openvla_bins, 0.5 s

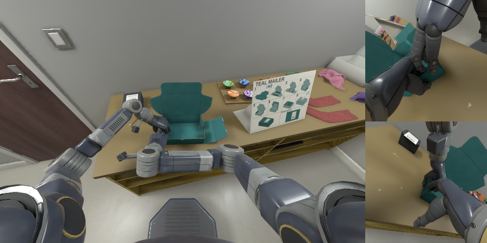R -124 128 606, -1 50 87, -2 -87 50, 96, tips 15 -13 123, 21 106 124, 4 125 120, -13 107 122, -28 104 102. L -116 75 705, -1 63 78, -100 -1 0, 5, tips 14 -35 123, 21 -56 123, 4 -56 121, -12 -59 120, -27 -60 109. Base. Head -1 51. Camera 1417, 0 -63 -77

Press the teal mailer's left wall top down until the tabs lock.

128 128 128 128 128 128 255 128 128 128 128 128 128 128 114 128 128 128 128 128 128 128 128 129 129 128 128 128 0 128 128 128 128 131 128 128 129 127 128 128 128 128 128 128 128 128 128 128 128
